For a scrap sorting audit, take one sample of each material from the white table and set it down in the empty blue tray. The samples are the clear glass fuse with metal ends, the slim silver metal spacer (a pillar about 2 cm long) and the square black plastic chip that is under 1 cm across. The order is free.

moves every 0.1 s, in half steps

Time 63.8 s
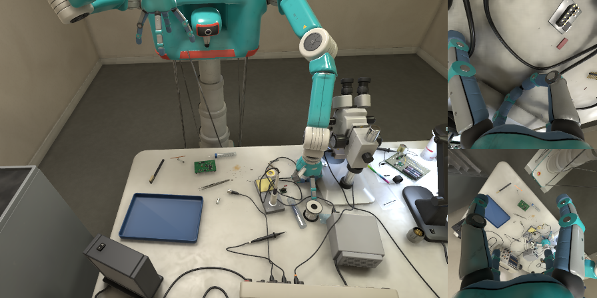C545 R457572434499600500600501502126t500427623i572500623m500572623r428500623e395550449 L566689398504600501400504493005t500509610i595500610m500491610r408500612e571591456

Li495500504r504500503
Li495500504
Li495500504r503500503
hold
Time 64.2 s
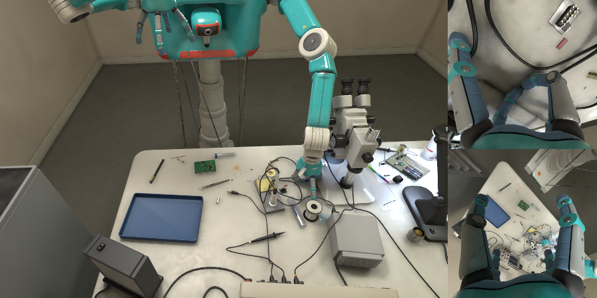C545 R457572434499600500600501502126t500427623i572500623m500572623r428500623e395550449 L566688398504600501400504493004t500509610i593500611m500491610r410500614e571591455

L497500504i495500504
L497494504
L495486503i495500504r504500503
L493480503i495500504r505500503
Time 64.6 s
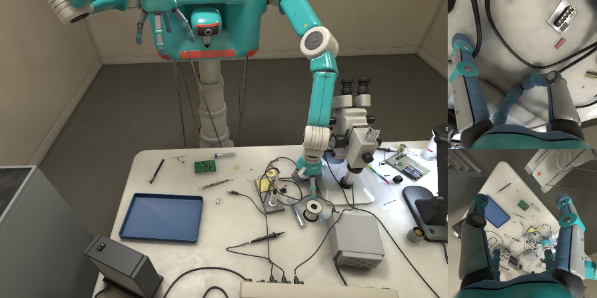C545 R457572433499600500600501502126t500427623i572500623m500572623r428500623e395550449 L566687398504600501400504493004t500509610i590500613m500492610r412500615e572589455

L491474503i494500504
L488470500
L488472500i495500503r503500502
L490474502i495500503r504500502
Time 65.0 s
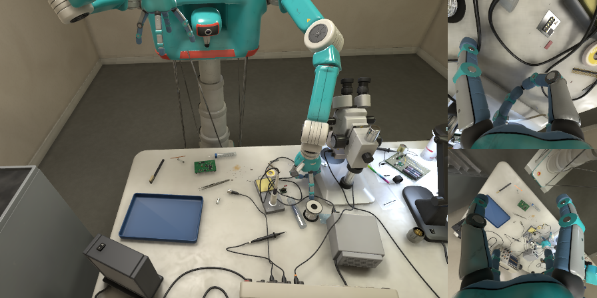C545 R457572433499600500600501502126t500427623i572500623m500572623r428500623e395550449 L564682398504600500400504493004t500509610i585500617m500492610r416500617e574583454

L491480503e499480494
Li496500502e495490495
Lr502500501
hold
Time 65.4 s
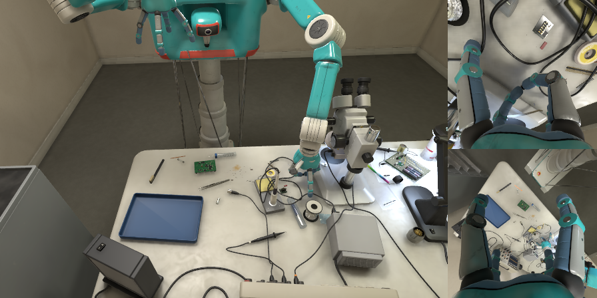C545 R457572433499600500600501502126t500427623i572500623m500572623r428500623e394550449 L563680398504600501400504493004t500509610i581500619m500492610r420500619e574581453

Li498500501
L497492504
L493484505
L487478508
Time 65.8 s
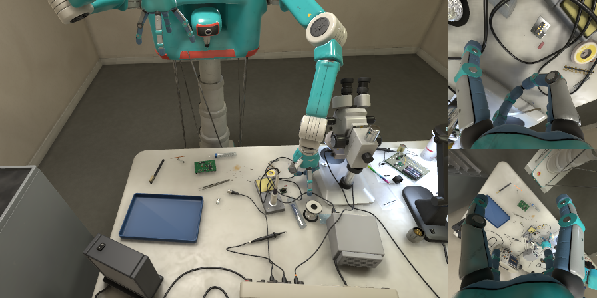C545 R457572433499600500600501502126t500427623i572500623m500572623r428500623e394550449 L562678399504600500400504493004t500509610i581500619m500492610r421500620e574579453

L480472513
L473470518
L466468521
L457470528500494502500
